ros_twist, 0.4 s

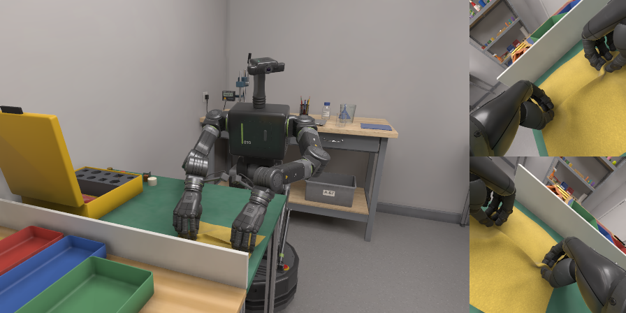R 739 -49 794, 5 7 -100, 100 6 6, 5, tips 16 38 123, 21 56 124, 4 60 124, -13 55 122, -28 57 110. L 757 108 795, 4 -8 -100, -97 25 -6, 3, tips 15 -40 123, 21 -57 125, 4 -59 125, -12 -54 121, -28 -56 109. Base. Camera 1499 306 1307, -92 -27 -29, -29 96 2

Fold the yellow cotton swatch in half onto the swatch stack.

right_twist: {linear: {x: 0.000, y: 0.000, z: 0.000}, angular: {x: 0.00, y: 0.00, z: 0.00}}
right_gripper: {position: 0.004}
right_thumb: {thumb_x: 0.001, thumb_y: 0.008, thumb_z: -0.002}
right_index: {index_x: 0.000, index_y: -0.005, index_z: 0.000}
right_middle: {middle_x: 0.000, middle_y: -0.004, middle_z: 0.000}
right_ring: {ring_x: 0.000, ring_y: -0.004, ring_z: 0.000}
right_little: {little_x: 0.000, little_y: -0.005, little_z: 0.000}
left_twist: {linear: {x: -0.002, y: 0.001, z: 0.000}, angular: {x: 0.00, y: 0.00, z: 0.00}}
left_gripper: {position: 0.008}
left_thumb: {thumb_x: 0.000, thumb_y: 0.004, thumb_z: 0.001}
left_index: {index_x: 0.000, index_y: -0.005, index_z: 0.000}
left_middle: {middle_x: 0.000, middle_y: -0.003, middle_z: 0.000}
left_ring: {ring_x: 0.000, ring_y: -0.003, ring_z: 0.000}
left_little: {little_x: 0.000, little_y: 0.000, little_z: 0.000}
cmd_vel: {linear: {x: 0.000, y: 0.000}, angular: {z: 0.000}}
